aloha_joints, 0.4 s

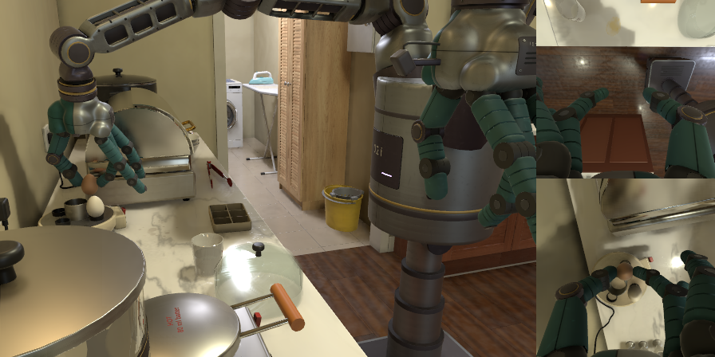R joints -2 81 8 36 -48 72 -148, 931 -183 1045, 2 -29 -96, -99 15 -6, 32, tips 0 -33 232, 37 125 232, 0 27 234, -37 135 229. L joints 33 11 -10 121 -22 36 64, 398 574 1200, 0 0 -100, 0 -100 0, 75, tips 0 53 232, 37 -164 206, 0 -50 235, -37 -164 206. Torso joints 331. Camera 812 1043 1400, -28 -91 -30, -96 29 0
[0.569, 0.184, -0.180, 2.117, -0.378, 0.635, 1.111, 0.37, 0.000, 0.053, 0.232, 0.037, -0.164, 0.206, 0.000, -0.050, 0.235, -0.037, -0.164, 0.206, -0.037, 1.407, 0.147, 0.634, -0.836, 1.260, -2.584, 0.16, 0.000, -0.033, 0.232, 0.037, 0.125, 0.232, 0.000, 0.027, 0.234, -0.037, 0.135, 0.229, 0.331]

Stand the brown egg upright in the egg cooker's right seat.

[0.569, 0.185, -0.180, 2.117, -0.378, 0.635, 1.111, 0.37, 0.000, 0.053, 0.232, 0.037, -0.164, 0.206, 0.000, -0.050, 0.234, -0.037, -0.164, 0.206, -0.033, 1.447, 0.145, 0.587, -0.836, 1.258, -2.597, 0.08, 0.000, -0.023, 0.229, 0.037, 0.125, 0.232, 0.000, 0.013, 0.230, -0.037, 0.142, 0.224, 0.331]
